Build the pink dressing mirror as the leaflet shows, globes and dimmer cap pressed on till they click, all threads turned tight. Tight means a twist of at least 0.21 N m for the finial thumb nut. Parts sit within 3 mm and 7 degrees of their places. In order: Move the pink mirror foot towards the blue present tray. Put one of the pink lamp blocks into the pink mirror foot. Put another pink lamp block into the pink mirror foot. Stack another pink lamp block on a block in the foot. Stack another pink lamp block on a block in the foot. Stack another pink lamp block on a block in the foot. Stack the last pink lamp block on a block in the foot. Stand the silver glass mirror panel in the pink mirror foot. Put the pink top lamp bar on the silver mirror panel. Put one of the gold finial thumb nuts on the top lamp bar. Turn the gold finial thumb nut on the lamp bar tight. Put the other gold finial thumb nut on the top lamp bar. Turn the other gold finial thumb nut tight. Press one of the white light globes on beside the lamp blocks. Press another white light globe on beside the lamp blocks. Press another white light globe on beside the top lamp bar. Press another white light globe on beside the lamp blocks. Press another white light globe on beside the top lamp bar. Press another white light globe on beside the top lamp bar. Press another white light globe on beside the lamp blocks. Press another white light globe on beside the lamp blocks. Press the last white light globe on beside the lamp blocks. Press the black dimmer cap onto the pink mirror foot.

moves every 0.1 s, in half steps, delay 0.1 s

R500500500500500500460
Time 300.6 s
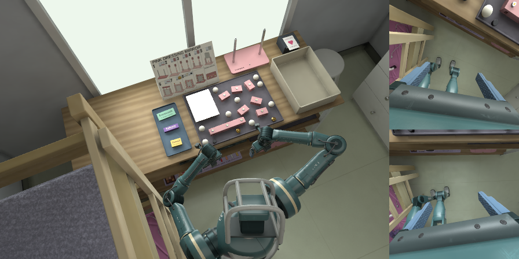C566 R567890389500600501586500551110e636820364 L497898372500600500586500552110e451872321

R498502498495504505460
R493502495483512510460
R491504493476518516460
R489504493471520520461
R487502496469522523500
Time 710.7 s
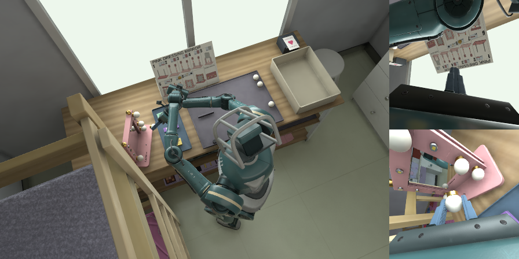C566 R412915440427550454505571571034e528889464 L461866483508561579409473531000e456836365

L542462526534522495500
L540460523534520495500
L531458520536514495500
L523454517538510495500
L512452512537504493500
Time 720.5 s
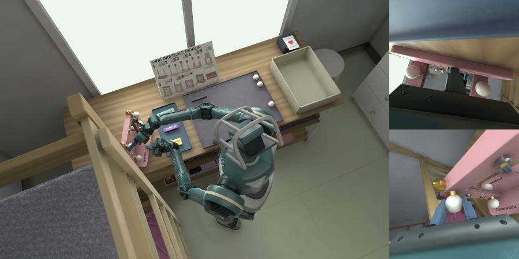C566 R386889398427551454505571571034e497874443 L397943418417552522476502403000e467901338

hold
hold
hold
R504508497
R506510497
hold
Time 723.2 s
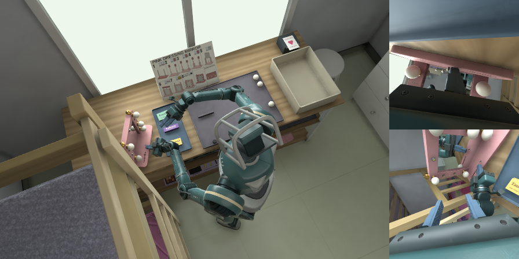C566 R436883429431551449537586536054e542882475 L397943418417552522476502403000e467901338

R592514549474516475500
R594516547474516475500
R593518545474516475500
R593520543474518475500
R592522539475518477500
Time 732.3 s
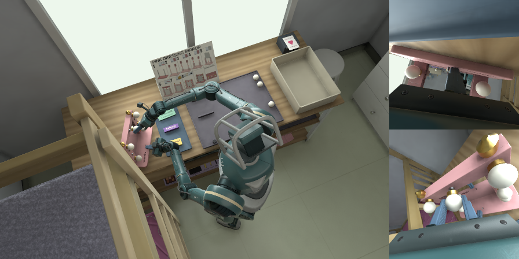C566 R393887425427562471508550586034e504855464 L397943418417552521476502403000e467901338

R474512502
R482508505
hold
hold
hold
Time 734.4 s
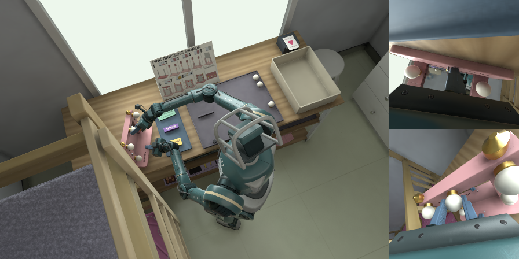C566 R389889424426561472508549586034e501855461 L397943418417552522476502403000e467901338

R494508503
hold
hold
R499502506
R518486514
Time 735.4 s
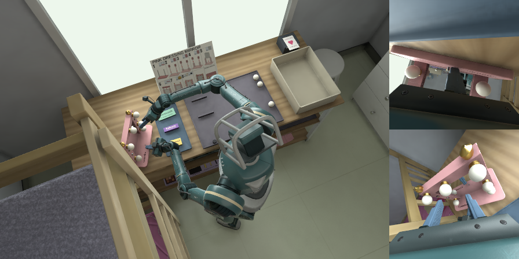C566 R405883434431567472511548587053e512851472 L397943418417552521476502403000e467901338

R577520576502494473500
R577520576504494473500
R577520576504492473500
R579522576504492473500
R579522576504494473500
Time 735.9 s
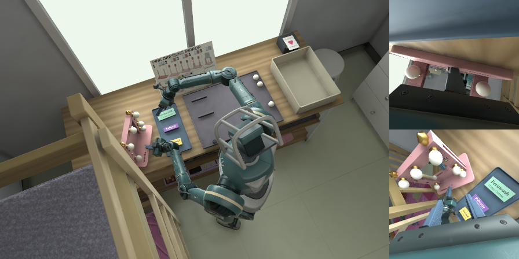C566 R428887455450582472517541590053e527848482 L397943418417552522476502403000e467901338

R579522574504494473500
R581522573502494473500e545486516
R581522573502492473500
R583522571504492473500
R583524569504494473500
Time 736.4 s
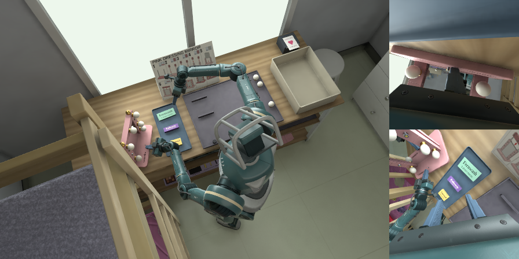C566 R452891474473592473520533592053e540845486 L397943418417552522476502403000e467901338

R583524569504494473500
R583526569504492473500
R585526569504492473500
R586526566504494473500e531494504
R586526564504494473500e527490504
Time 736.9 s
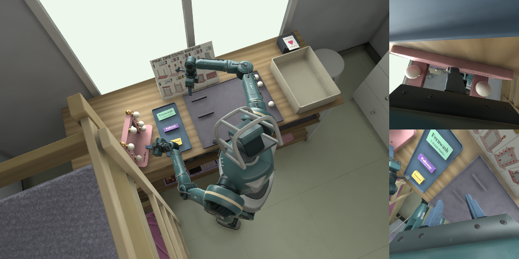C566 R476897492497597476521524595053e549845488 L397943418417552522476502403000e467901338

R586528563502492473500
R588528562503492475500
R587528560505492475500
R589530558505492475500
R589530556505492475500
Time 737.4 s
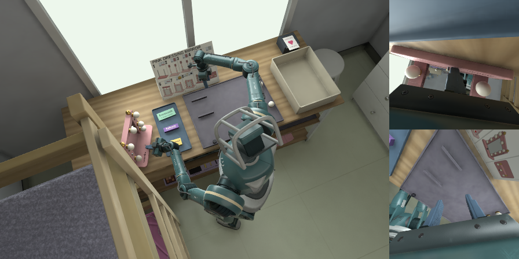C566 R502903508521596480519517597053e557845489 L397943418417552521476502403000e467901338

R589530556505494475500
R591532554503492475500
R590534552503492477500
R592534549505492477500e522500499
R591536546505492477500
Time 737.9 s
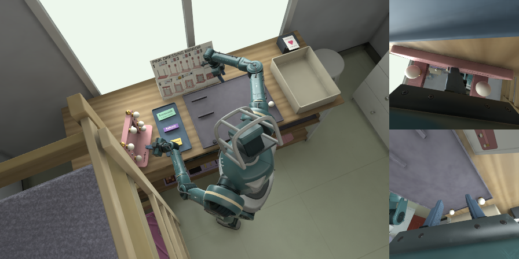C566 R529911522542589485515510598053e564847489 L397943418417552521476502403000e467901338

R591536544503492479500
R593538541503492481500
R593536541503494481500
R592538539503494481500
R590540536503492481500
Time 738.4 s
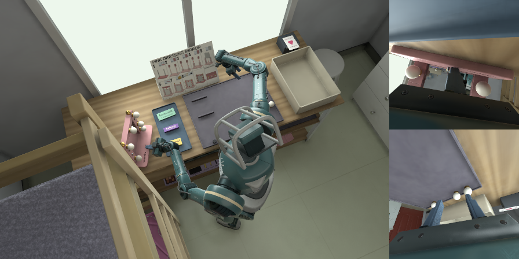C566 R553919532557582490510505599053e570848488 L397943418417552522476502403000e467901338

R592540533503492481500
R589540532504494483500
R579536527502494488500
R562528521503496490500
R532516512
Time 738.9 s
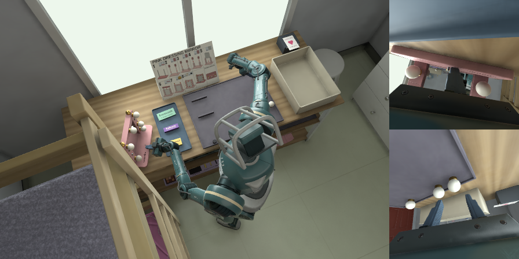C566 R580930541570572497504501600053e573852487 L397943418417552522476502403000e467901338

R505506505
R494502503
hold
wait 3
R494504501
hold
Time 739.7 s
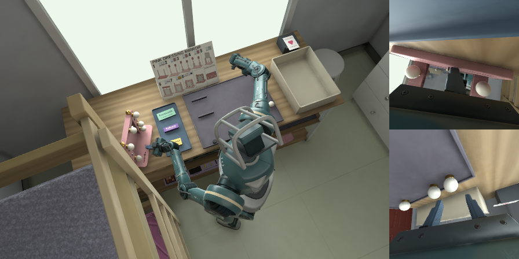C566 R583931542571571498504500600053e573854487 L397943418417552521476502403000e467901338

hold
hold
R500520500500498498500
R504540499
R506544499
R504538501
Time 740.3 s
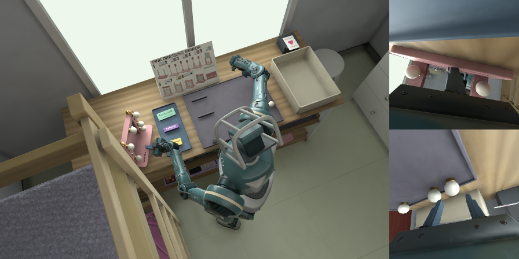C566 R584936542571570498503500600053e571856487 L397943418417552522476502403000e467901338

R504534501
R504532501500500500460
R500522502500500500460
R498510502500500500460
R496504503498500500460
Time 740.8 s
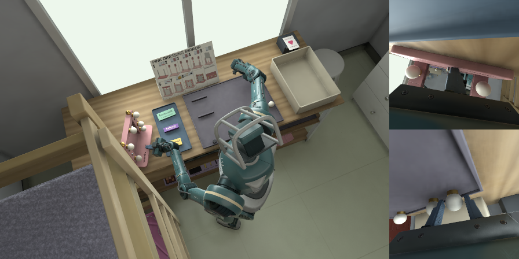C566 R586944541571570498503500600043e568861486 L397943418417552522476502403000e467901338

R496502503498500498465
hold
hold
hold
hold
R494468501e521466505 L503534479
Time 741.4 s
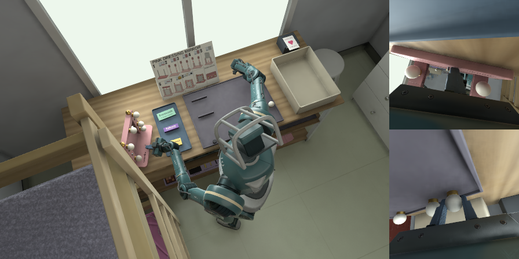C566 R586944542571570498503501600034e567862486 L397943418417552522476502403000e467901338

R490432501500500500500e540440508 L505504479
R475416497499502504500 L514470484
R452420491495504509500 L525432490
R427440482494504515500 L526406496499498496500
R404462475490506518500 L512400500500496498500
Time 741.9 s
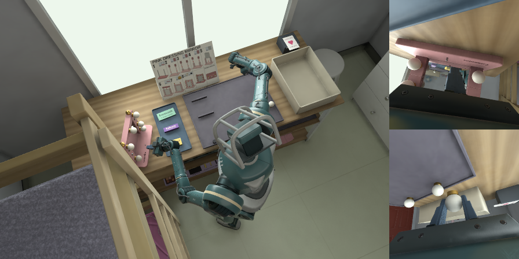C566 R578927540567574495504502600034e575851487 L402934415420557519477501403000e466902333

R393474471489508520500 L499394504498496500500
R390478467491508520500 L495394507498496500500
R394480463491508521500 L501392504500494500500
R393484459491508521500 L506394501500494500500
R395486456491508521500 L508394501500494500500
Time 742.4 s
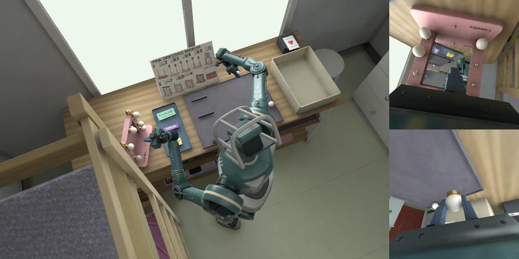C566 R549919531551584485509512599034e570848488 L402904416420557515482500402000e461896337

R395488454491508520500 L504394501500492500500
R396490450489510520500e468496501 L489398508500492500500
R398492448489510522500e468498503 L468408517498492500500
R399492446491510521500e470498502 L439430529498492500500
R399494442491510520500 L420452536500494500500
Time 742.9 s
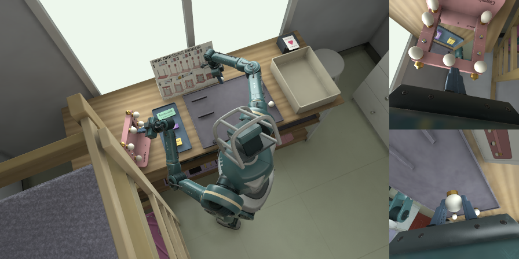C566 R521916518532591473514523596034e562848489 L398877419419558509488500401000e455883348

R398496440491510520500 L422470533500496502500
R402498439493508521500 L433482528500498502500
R406498437493508521500 L462490518
R406500435491510520500
R406500433491510520500
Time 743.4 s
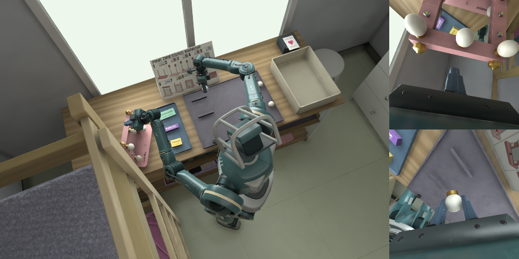C566 R494915501513593464517533593034e554849488 L383870426419558507491499400000e452866357

R407502430491510521500e471508496 L498504500
R409502430493510521500e471506496
R409502430493510519500e467508495
R409502428491512520500
R411502426491512520500
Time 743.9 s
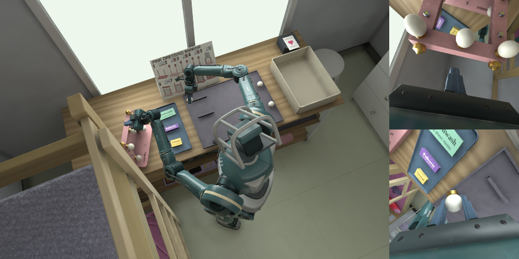C566 R468915482492590457518544588034e545852487 L382871426418557507491500400000e452867357

R415502425493510521500
R415502425493510521500
R416502423493510519500e464516485
R416502423493510519500e463512483
R418502423493512521500
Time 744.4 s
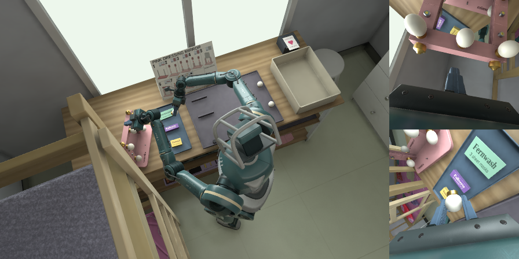C566 R445915461471583452517553583034e536857484 L382871426418557507491500400000e452866357

R420504421493512521500
R420500421493510521500
R420500421495510521500
R422500420495512521500e453514470
R424498418493512521500
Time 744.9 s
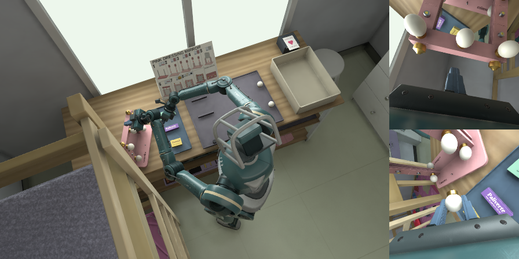C566 R424916441453574451514561578034e524863477 L382871426418557507491500400000e452866357

R424496418493512521500
R426496418495512521500
R428494417495512521500e449510453
R430492417495512521500e448506449
R437492428495510519500e454506450
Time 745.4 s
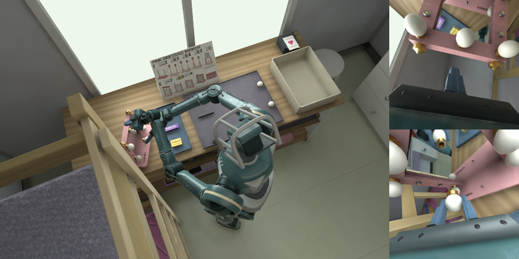C566 R402914416433558453509569572034e510867466 L382871426418557507491500400000e452866357

R449494443496508517500
R471496470
hold
hold
hold
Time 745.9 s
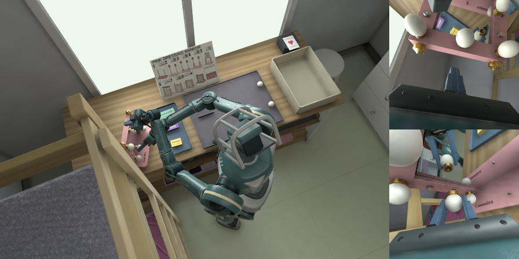C566 R393913406426550455506571570034e502868456 L382871426418557507491500400000e452866357

R500500500
hold
R502500500
R506498499
hold
R502500500
hold
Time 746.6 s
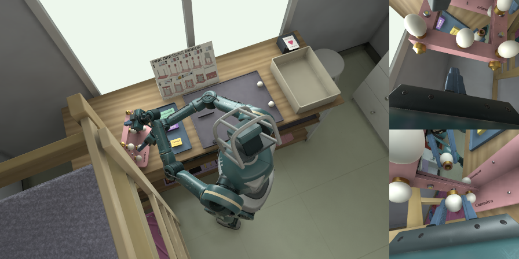C566 R394913405426550455506571570034e502868457 L382871426418557507491500400000e452866357

hold
L492518499
L484538498
L481546497
L484544498502500500500
L490542499
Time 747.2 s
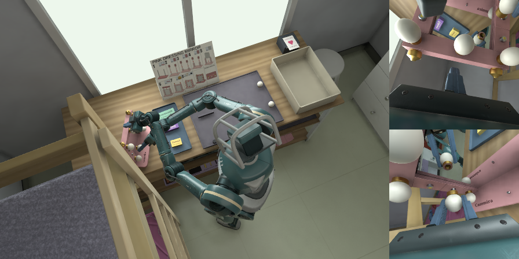C566 R394913405426551455506571570034e502868457 L380877425418557507491500400000e453868356

L496540499
L500546498
L500562498
L497566494497498490500
hold
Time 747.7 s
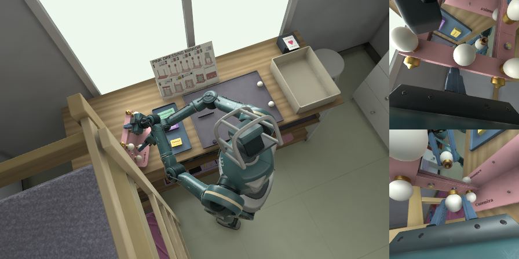C566 R395912405426550456506571570034e503868457 L379881426416553510490502401000e453871355

L491566491
hold
hold
R486520490
R479536477500502500500
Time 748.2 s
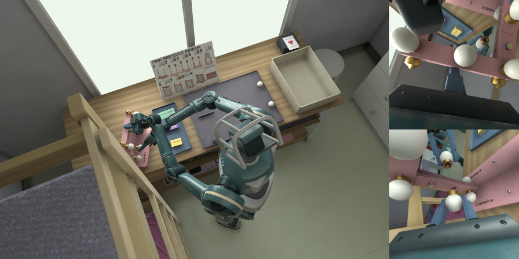C566 R395912405426550456506571570034e503868457 L379881426415552510490503401000e453872355

R473542469
R472538474
R471526484502500500500
R473518494
R474510502
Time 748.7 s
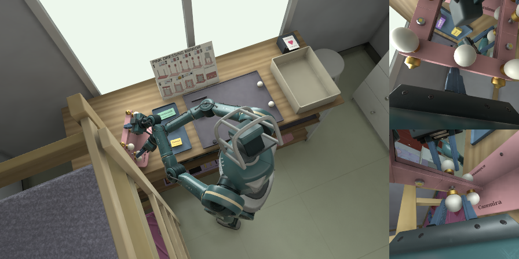C566 R389920398425550456506570571034e498873447 L379881426415552510490503401000e453872355

R479508505
R484506504
hold
hold
hold
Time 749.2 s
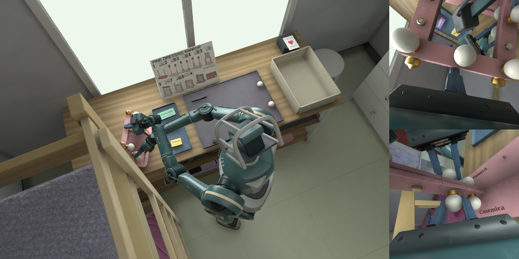C566 R386921398425550456506570571034e496875442 L379881426415552510490503401000e454872355

R484502504
R477502505
R471500508 L493566491
R469500508
R467498511
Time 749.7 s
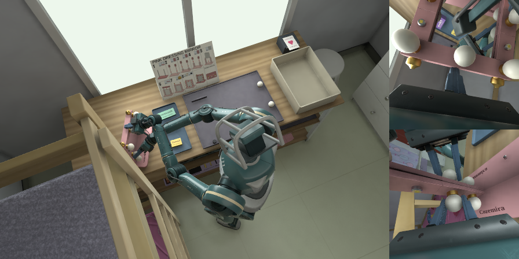C566 R386921398427552456506570571034e496875440 L380881426415552510490502401000e454872355

R471496512
hold
hold
R493504505
R502510498
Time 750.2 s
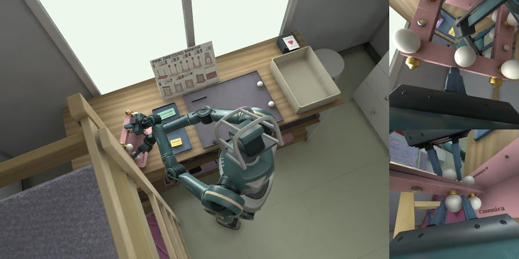C566 R384921398427552456507570571034e494875438 L379881426415552510490503401000e453872355

R504512497
R504512497
hold
hold
R498508500
R494506503500498498515
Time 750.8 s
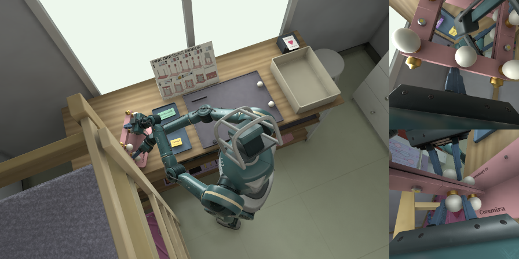C566 R384921398425550457507570571034e495875440 L379881426415552510490503401000e453872355

R494504503
hold
hold
R499504504
R519488518e513478551
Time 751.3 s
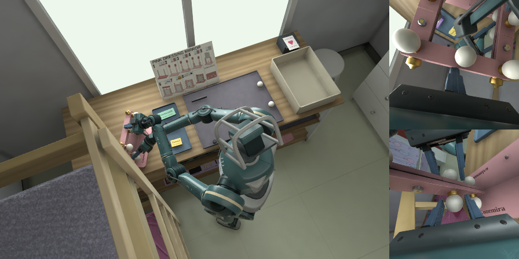C566 R384920398425551457507570571049e495875439 L379881426415552510490503401000e454872355

R541474533493502497497e531462587
R549478544468514486500
R541488547439526472500
R535498558421532467500
R533502574415532468500
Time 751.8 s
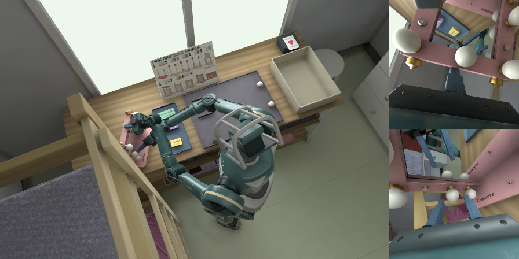C566 R394915406426548453521583552046e503872456 L379881426415552510490503401000e454872355

R539508587419530471500
R544510595430528476500
R548512598441524480500
R550516598449522485500e574528526
R554520593458522488500e572522524
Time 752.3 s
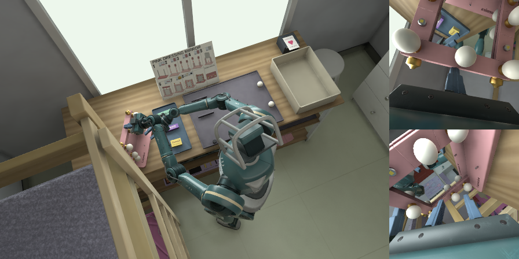C566 R407915429421531446547586479046e523885464 L379881426415552510490503401000e453872355

R557522591464520489500e574520520
R561524586468518490500e573518518
R564526584471518492500e573514514
R568528581475518492500e576516505
R572528579477516491500e574518497
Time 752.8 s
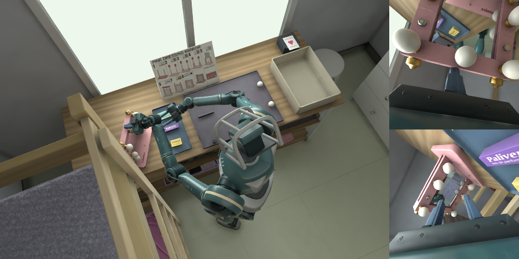C566 R425919453414521453547568444046e544890470 L379881426415552510490503401000e453872355

R575530574479516491500e574514497
R577532570482516490500e574510495
R580530565484516490500e574504493
R584530563484516488500e574502492
R585530561486516488500e575498489
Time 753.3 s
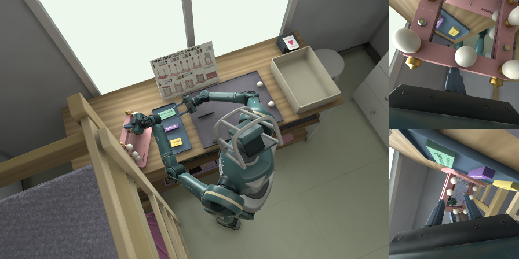C566 R445925471410520462542553427046e565893469 L379881426415552510490503401000e453872355

R589532556486516488500e572498484
R590530552488518488500e572492484
R594530547488518488500e572488482
R595526541488516488500e570484482
R596526539490516485500e569484476
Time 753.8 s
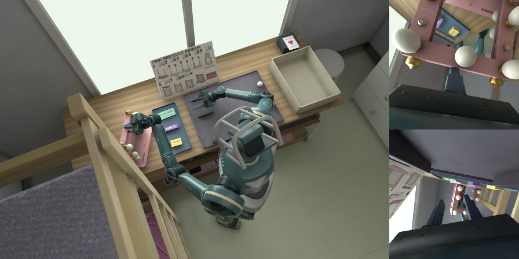C566 R473933487407527476533538414046e585891465 L379881426415552510490503401000e454872355

R598524536490516485500e567478476
R602524532490516483500e564478471
R603522528492516483500
R604522523492518483500
R604518520492518483500e560466467
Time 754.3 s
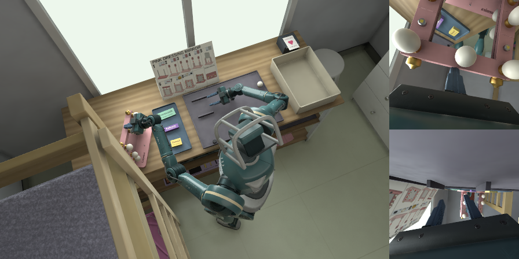C566 R503938496408538487524526406046e604885458 L379881426415552510490503401000e454872355

R605514515491518481500e557472460
R607512511491518481500e554476452
R606510507491518479500e551480444
R606506503489518479500e545486435
R607504501489520479500e539490432
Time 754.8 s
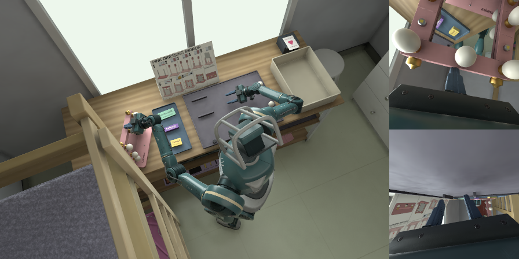C566 R533941499415553499510515402046e619877447 L379881426415552510490503401000e453872355

R609502497491520479500e534492428
R608498493491520479500e528496425
R607494489491522479500e521498424
R605490485491522479500e516500425
R604486481491522477500e510504426
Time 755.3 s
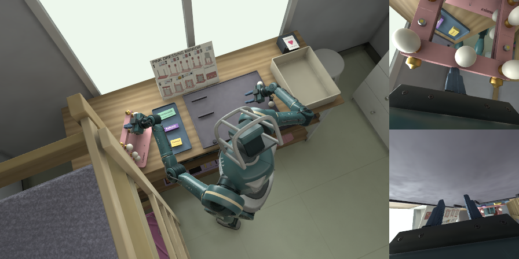C566 R561940498426566509494507400046e628875427 L379881426415552510490503401000e454872355

R602482479489524477500e504508429
R601480473489524477500e498510432
R597476472491524477500e495510436
R585476474491522479500e490512447
R568482478492518485500e489514463
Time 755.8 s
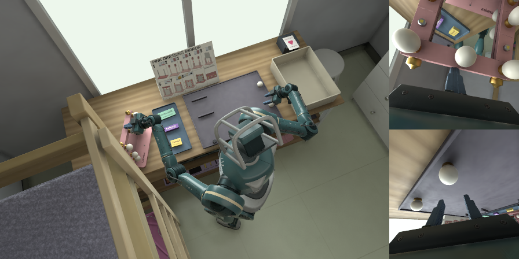C566 R594934490446582517471501404046e629876407 L379881426415552510490503401000e453872355

R535490489497508490500e493510481
R506498497499502496500
hold
hold
hold
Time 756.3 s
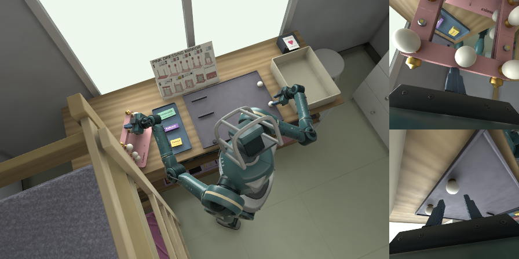C566 R604932487453586519463500407046e627879402 L379881426415552510490503401000e453872355

hold
R493500505
R491500505
R491500505
hold
hold
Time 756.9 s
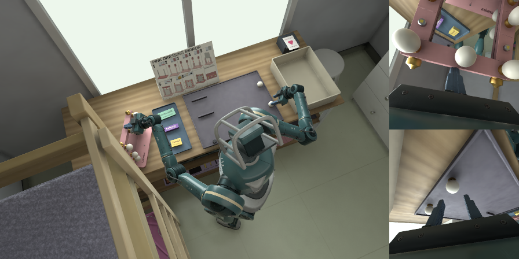C566 R603932487453586519463500407046e627879402 L379881426415552510490503401000e453872355

R492522503498500498500e486522502
R490542503e474544504
R490546503e470548502
R490538503e470544502
R488534504e476530503
